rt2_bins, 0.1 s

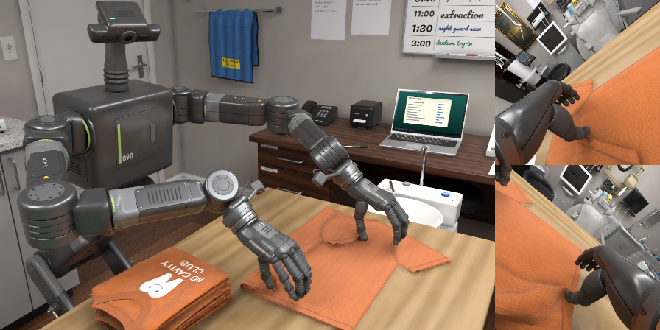R 643 -148 32, 21 0 -98, 98 0 21, 60, tips 15 10 124, 21 84 126, 4 84 125, -13 85 121, -28 87 110. L 731 133 32, 21 0 -98, -98 0 -21, 60, tips 15 -9 124, 21 -84 126, 4 -84 125, -12 -85 122, -27 -87 109. Base. Camera 1002 -787 543, -54 77 -34, 82 57 -2

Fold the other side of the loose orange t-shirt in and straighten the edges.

0 133 128 128 128 128 128 96 128 128 128 128 128 128 128 128 128 128 128 128 128 128 128 132 128 128 128 128 128 95 128 128 128 128 128 128 128 128 128 128 128 128 128 128 128 128 128 128
